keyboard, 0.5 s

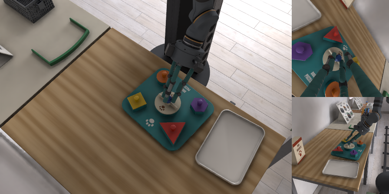R 59 910 485, -36 74 -56, -41 -67 -62, 29. Camera 996, -2 88 47, 100 2 0

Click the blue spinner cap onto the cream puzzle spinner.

> r1 z13
